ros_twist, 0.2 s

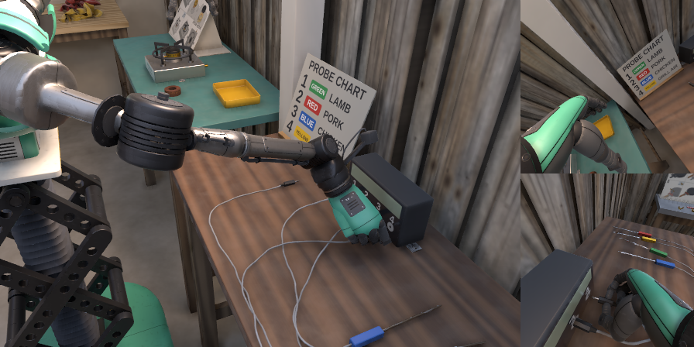R 633 -461 27, 47 11 -88, 0 -99 -13, 1, tips 18 34 106, 19 56 108, 6 44 63, -10 42 56, -22 42 51. L 447 142 355, 0 0 -100, -100 0 0, 96, tips 15 12 123, 21 -106 124, 4 -106 125, -13 -107 122, -28 -104 102. Base. Camera 154 -983 621, 33 77 -55, 92 -39 0

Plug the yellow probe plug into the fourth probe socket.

right_twist: {linear: {x: 0.017, y: 0.000, z: -0.004}, angular: {x: -0.01, y: 0.20, z: -0.26}}
right_gripper: {position: 0.000}
right_thumb: {thumb_x: 0.000, thumb_y: 0.000, thumb_z: 0.000}
right_index: {index_x: 0.000, index_y: 0.000, index_z: 0.000}
right_middle: {middle_x: 0.000, middle_y: 0.000, middle_z: 0.000}
right_ring: {ring_x: 0.000, ring_y: 0.000, ring_z: 0.000}
right_little: {little_x: 0.000, little_y: 0.000, little_z: 0.000}
left_twist: {linear: {x: 0.000, y: 0.000, z: 0.000}, angular: {x: 0.00, y: 0.00, z: 0.00}}
left_gripper: {position: 0.096}
left_thumb: {thumb_x: 0.000, thumb_y: 0.000, thumb_z: 0.000}
left_index: {index_x: 0.000, index_y: 0.000, index_z: 0.000}
left_middle: {middle_x: 0.000, middle_y: 0.000, middle_z: 0.000}
left_ring: {ring_x: 0.000, ring_y: 0.000, ring_z: 0.000}
left_little: {little_x: 0.000, little_y: 0.000, little_z: 0.000}
cmd_vel: {linear: {x: 0.000, y: 0.000}, angular: {z: 0.00}}
